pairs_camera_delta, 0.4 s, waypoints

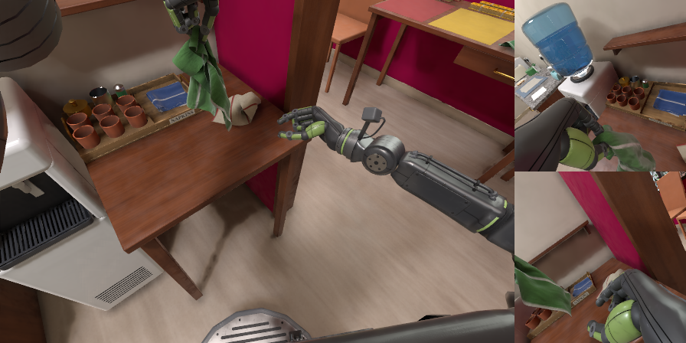R 62 -105 573, -96 12 25, 3 -85 53, 13, tips 15 27 124, 16 66 126, 7 44 74, -10 40 66, -22 39 60. L -107 -240 425, -9 43 90, 100 5 8, 0, tips 14 -38 124, 18 -52 124, 7 -45 63, -10 -43 56, -22 -42 51. Base. Head -8 52. Camera 536, 0 -61 -79

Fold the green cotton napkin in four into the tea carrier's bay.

R: position x=-25 y=+20 z=+8 rotation rx=-2.3 ry=-3.1 rz=+14.3 grip=+1 thumb thumb_x=+0 thumb_y=+1 thumb_z=+0 index index_x=+0 index_y=-1 index_z=+0 middle middle_x=+0 middle_y=+0 middle_z=+0 ring ring_x=+0 ring_y=+0 ring_z=+0 little little_x=+0 little_y=+0 little_z=+0 | L: position x=+0 y=+0 z=+0 thumb thumb_x=+3 thumb_y=-12 thumb_z=-4 index index_x=+1 index_y=+11 index_z=-5 middle middle_x=+0 middle_y=+0 middle_z=+0 ring ring_x=+0 ring_y=+0 ring_z=+0 little little_x=+0 little_y=+0 little_z=+0 | head pan=-0.1 tilt=-0.1
